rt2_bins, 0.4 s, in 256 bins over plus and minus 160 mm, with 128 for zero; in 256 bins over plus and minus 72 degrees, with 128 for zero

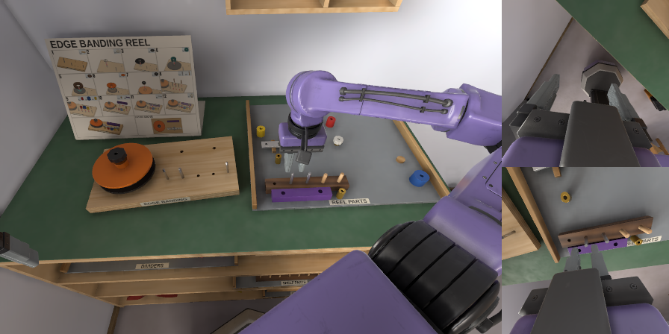R 374 -326 912, 0 1 -100, -49 -87 -1, 24. L 428 275 951, 0 0 -100, 0 -100 0, 94. Base. Head -31 52. Camera 114 -41 1381, 52 -32 -79, -52 -85 0

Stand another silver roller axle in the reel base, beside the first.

0 128 128 127 128 128 128 191 128 128 128 128 128 128 0 128 128 128 128 128
